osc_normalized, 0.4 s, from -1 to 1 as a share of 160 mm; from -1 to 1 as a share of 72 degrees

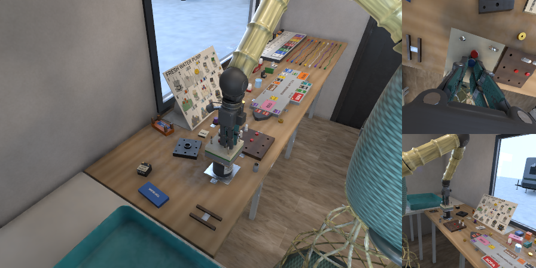R 555 89 167, 0 0 -100, 9 -100 0, 15. Base. Camera 193 676 744, 50 -60 -63, -77 -64 0

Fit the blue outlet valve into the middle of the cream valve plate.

[-0.004, -0.002, 0.001, -0.004, 0.003, 0.000, 0.46, 0.000, 0.000, 0.000]
